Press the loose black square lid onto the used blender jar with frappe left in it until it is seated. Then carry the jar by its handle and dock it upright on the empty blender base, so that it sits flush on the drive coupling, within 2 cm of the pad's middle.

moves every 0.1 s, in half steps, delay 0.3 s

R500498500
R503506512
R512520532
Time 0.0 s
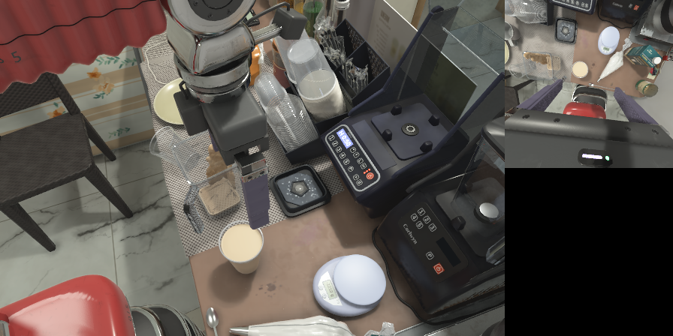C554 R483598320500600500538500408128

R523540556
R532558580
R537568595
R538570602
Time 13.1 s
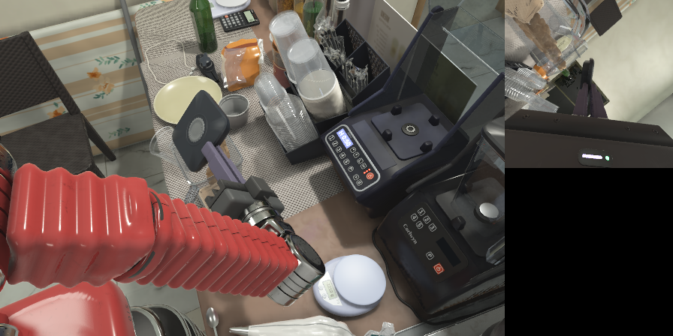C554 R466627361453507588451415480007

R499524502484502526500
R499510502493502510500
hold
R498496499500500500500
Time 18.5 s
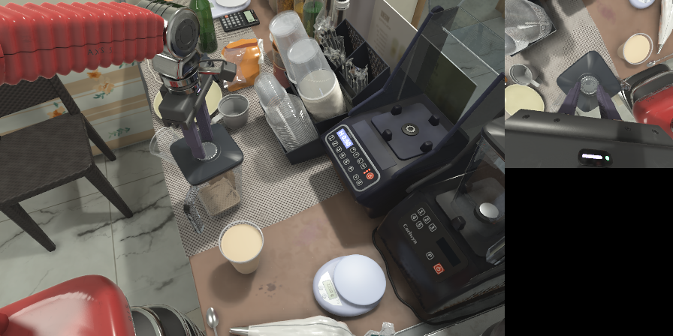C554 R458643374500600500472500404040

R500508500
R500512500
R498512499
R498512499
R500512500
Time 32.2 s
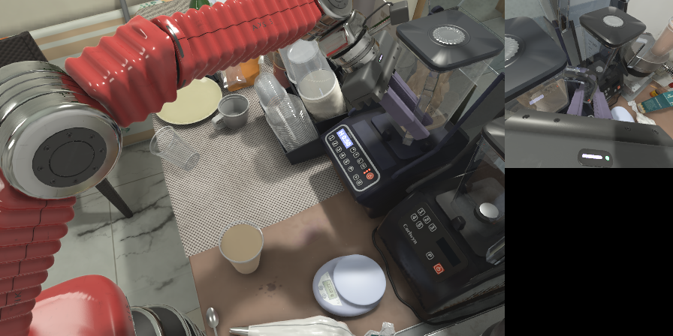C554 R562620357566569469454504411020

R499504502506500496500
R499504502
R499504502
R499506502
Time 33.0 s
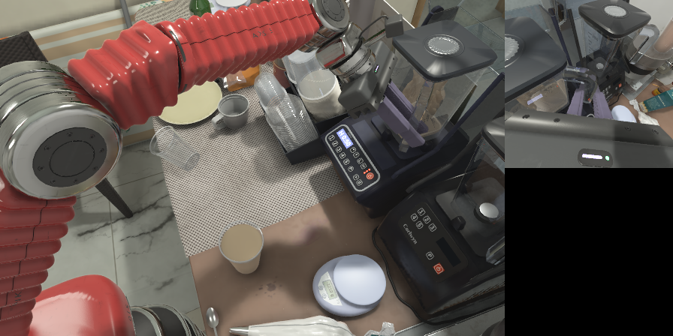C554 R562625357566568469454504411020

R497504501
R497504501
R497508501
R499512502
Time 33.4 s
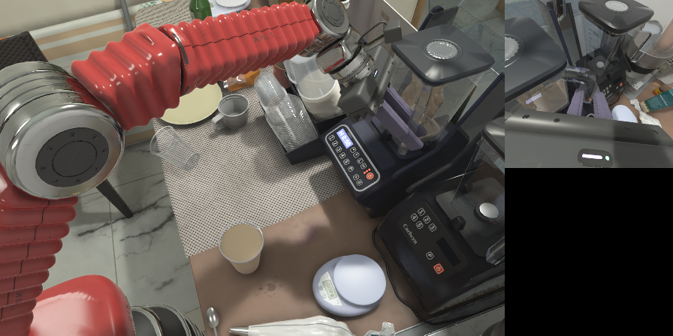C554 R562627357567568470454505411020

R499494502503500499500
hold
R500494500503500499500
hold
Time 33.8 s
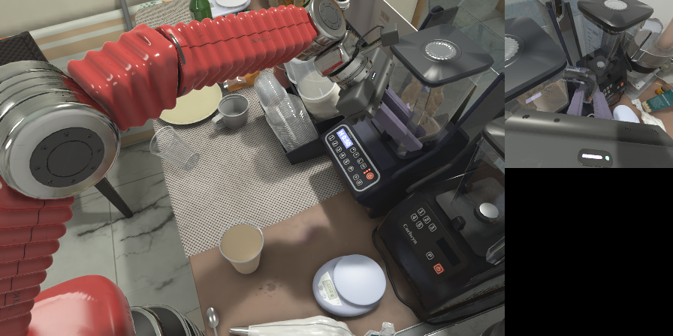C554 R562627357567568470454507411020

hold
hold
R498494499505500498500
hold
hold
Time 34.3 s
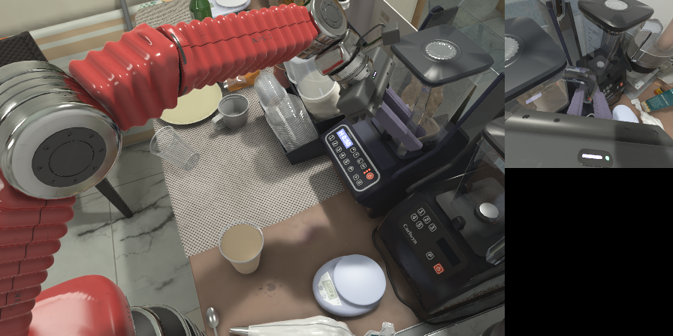C554 R562627357567568470454506411020

hold
R498494499
hold
hold
hold
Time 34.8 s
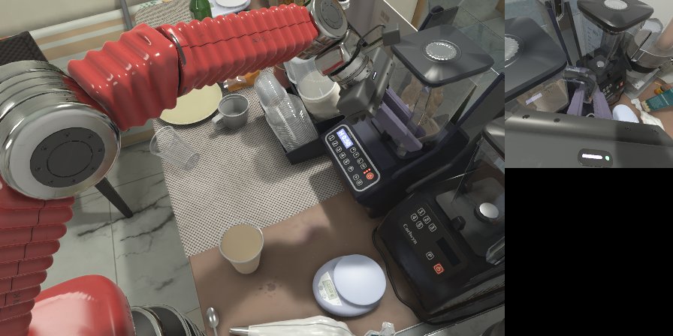C554 R562627357567568470454506411020

hold
R499498502500500500518
R501498503497500501500
R501500503
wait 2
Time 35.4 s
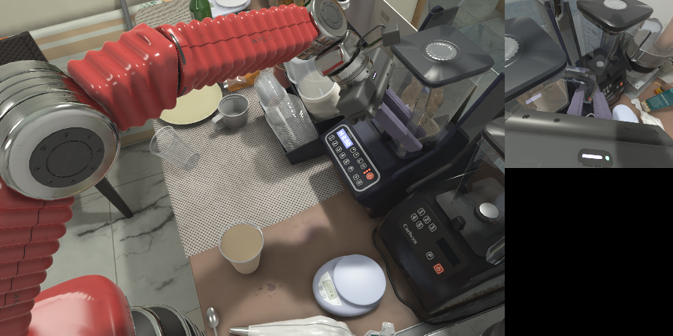C554 R562627357566568469454505411020

R500500500
hold
hold
hold
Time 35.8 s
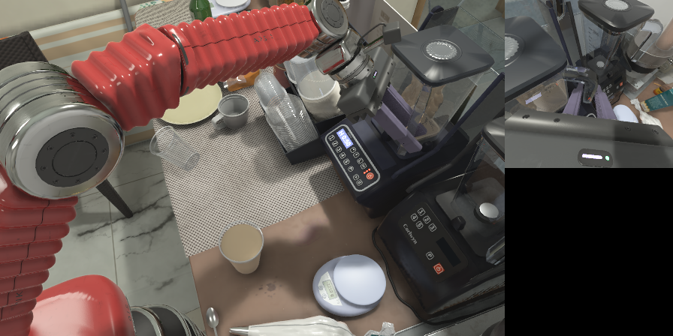C554 R562627357566568469454505411033

hold
R483480508
R465462515498500499500
R448444523
R440436526
R433428532
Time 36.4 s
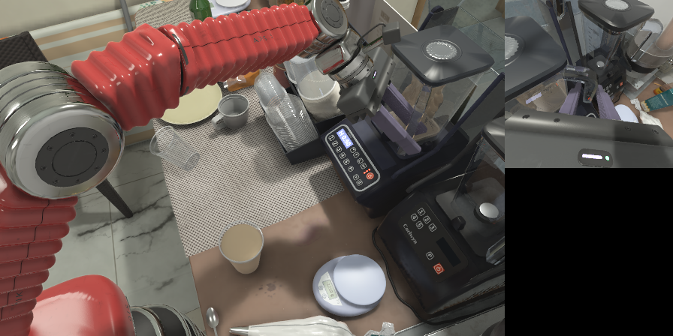C554 R560625358566568469454505411038

R437432529
R448444523
R461460518
R479478508
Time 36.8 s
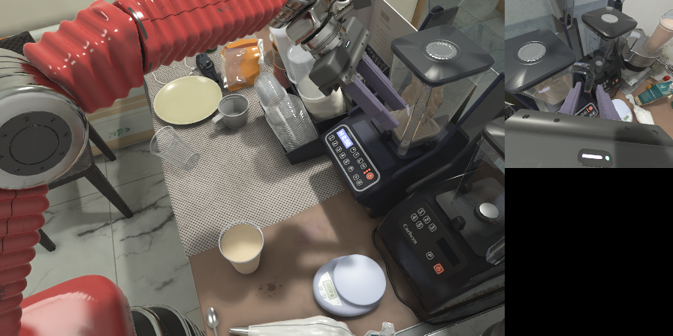C554 R547612364567568469454505411038

R492492503
hold
hold
hold
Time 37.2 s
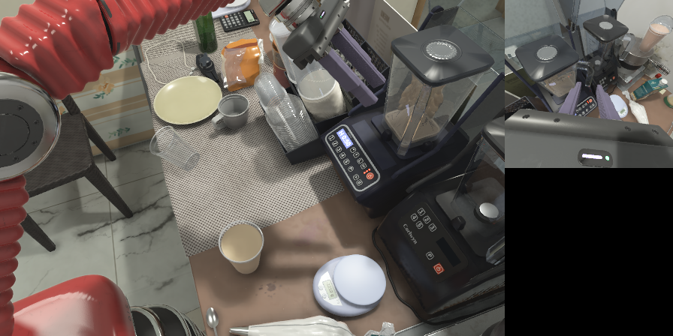C554 R540605367567568469454505411038

hold
hold
hold
hold
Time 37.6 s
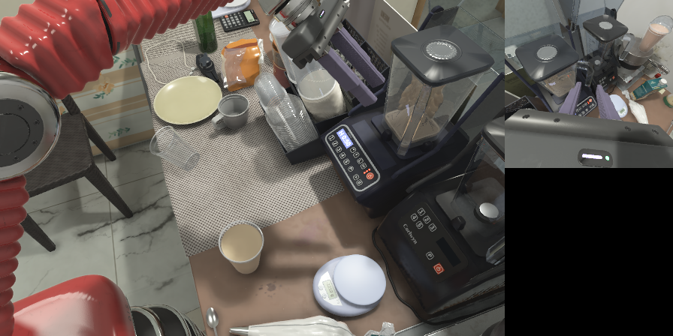C554 R540605367567568469454504411038

hold
hold
hold
hold
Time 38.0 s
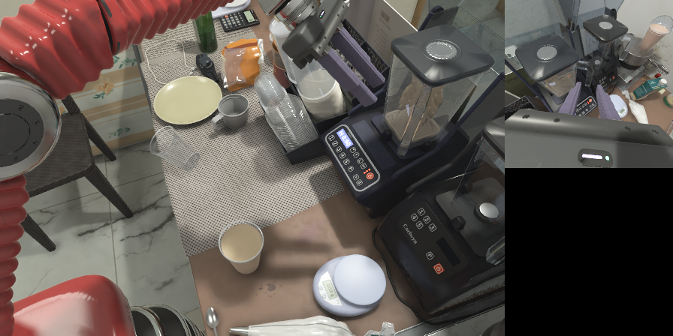C554 R540605367567568469454504411038

done
